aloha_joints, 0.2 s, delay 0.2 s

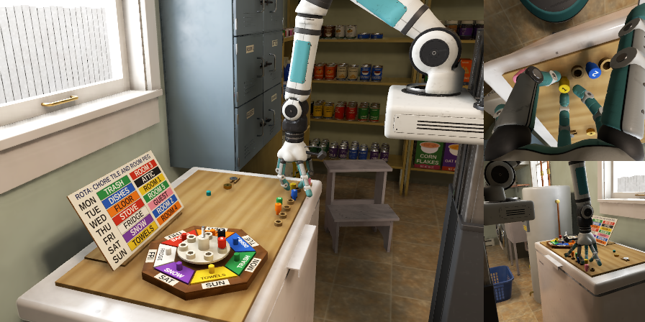R joints 7 47 126 -1 8 -26, 433 -48 44, 0 0 -100, 94 33 0, 31, tips 0 -24 147, 111 -35 131, 14 19 147, -14 19 146, -113 -36 129. Torso joints 861. Base. Camera 162 1226 568, 31 -89 -32, -94 -33 -1
[0.129, 0.813, 2.195, -0.013, 0.136, -0.454, 0.20, 0.000, -0.024, 0.147, 0.111, -0.035, 0.131, 0.014, 0.019, 0.147, -0.014, 0.019, 0.146, -0.113, -0.036, 0.129, 0.861, 0.000, 0.000, 0.000]

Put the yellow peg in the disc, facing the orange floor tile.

[0.129, 0.812, 2.196, -0.013, 0.134, -0.454, 0.13, 0.000, -0.017, 0.147, 0.113, -0.036, 0.129, 0.011, 0.015, 0.146, -0.011, 0.016, 0.146, -0.114, -0.037, 0.128, 0.861, 0.000, 0.000, 0.000]
